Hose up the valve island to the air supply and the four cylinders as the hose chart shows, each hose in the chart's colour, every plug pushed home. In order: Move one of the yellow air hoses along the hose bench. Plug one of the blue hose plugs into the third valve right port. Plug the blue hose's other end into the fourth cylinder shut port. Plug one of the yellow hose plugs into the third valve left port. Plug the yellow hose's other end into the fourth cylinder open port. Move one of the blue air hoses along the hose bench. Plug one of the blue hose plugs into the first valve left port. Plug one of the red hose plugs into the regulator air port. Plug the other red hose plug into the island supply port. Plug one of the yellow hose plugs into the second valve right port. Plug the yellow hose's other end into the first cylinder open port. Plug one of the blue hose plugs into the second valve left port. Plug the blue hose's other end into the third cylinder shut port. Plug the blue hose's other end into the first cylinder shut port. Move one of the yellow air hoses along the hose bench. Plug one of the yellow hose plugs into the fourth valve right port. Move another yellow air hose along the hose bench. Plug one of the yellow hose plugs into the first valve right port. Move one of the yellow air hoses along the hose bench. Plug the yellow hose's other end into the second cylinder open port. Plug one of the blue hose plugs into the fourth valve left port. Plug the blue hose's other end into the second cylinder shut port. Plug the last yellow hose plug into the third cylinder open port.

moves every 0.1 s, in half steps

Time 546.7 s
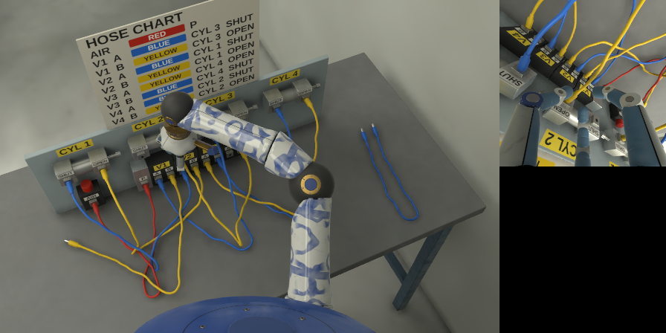C556 R452790460490597523419505442035t500474646i522513647m478513646e528745407

hold
hold
B500499500
B500494500
B500485500
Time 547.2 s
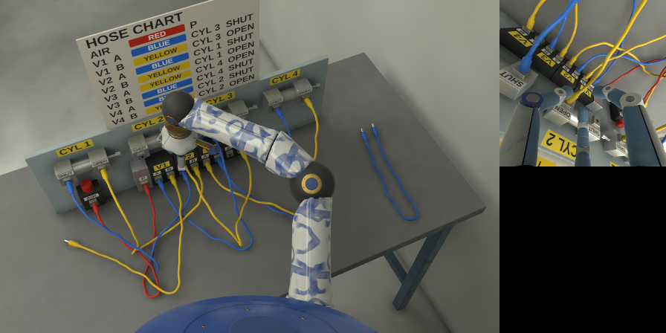C556 R454790461490597523419505442035t500474646i522513647m478513647e529745407

B499474500
B499465500
B499457500
B499451500
B499449500
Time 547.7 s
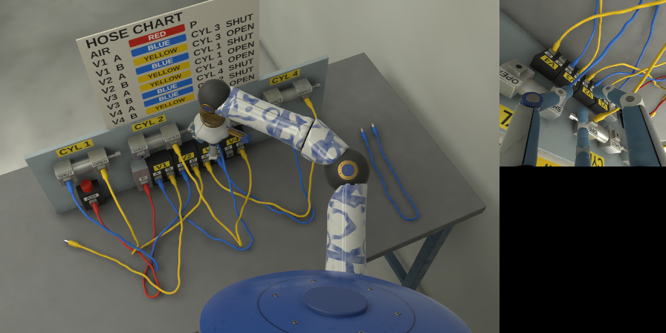C556 R474790470490597523419505442035t500474646i522513647m478513647e548745415

B499448500
B499450500
B499454500
B499461500
B499469500
